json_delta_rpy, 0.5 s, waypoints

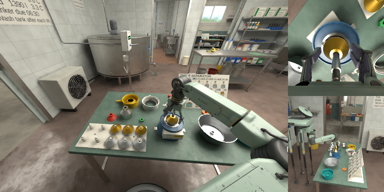R 668 -149 120, 0 0 -100, 64 76 0, 86. Base. Camera 244 5 586, 81 5 -58, 6 -100 0

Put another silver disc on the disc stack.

{"arm": {"position": {"x": -12.6, "y": 39.4, "z": 77.2}}, "base": {"forward": 0.0, "left": -0.2, "turn_left": 0.0}}
